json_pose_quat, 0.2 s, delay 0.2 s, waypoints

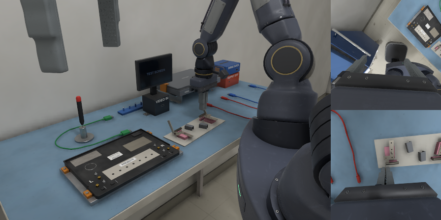R 291 -413 47, 0 0 -100, 52 86 0, 2. L 366 254 391, 0 0 -100, 0 -100 0, 110. Base. Camera 230 501 435, 20 -89 -40, -98 -21 -2
{"right": {"position": [0.291, -0.413, 0.047], "rotation": [0.001, -0.269, -0.963, 0.001], "gripper": 0.002}, "left": {"position": [0.366, 0.254, 0.391], "rotation": [0.000, -1.000, 0.000, 0.001], "gripper": 0.110}, "base": [0.000, 0.000, 0.000]}

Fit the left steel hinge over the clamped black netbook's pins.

{"right": {"position": [0.298, -0.401, 0.107], "rotation": [-0.001, -0.268, -0.963, 0.002], "gripper": 0.000}, "left": {"position": [0.366, 0.255, 0.391]}}
